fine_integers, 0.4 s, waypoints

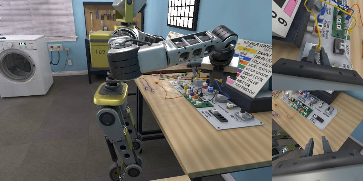R 414 -321 274, 26 52 -81, 90 -44 0, 28. L 541 366 81, 14 -65 -75, -98 -22 0, 17. Base. Camera 133 -990 515, -3 92 -39, 100 3 0
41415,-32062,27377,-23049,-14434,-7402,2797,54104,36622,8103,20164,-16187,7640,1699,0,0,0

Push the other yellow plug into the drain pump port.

41487,-32051,27405,-23051,-14431,-7395,2797,54110,36511,8197,20142,-16126,7704,0,3,1,-1
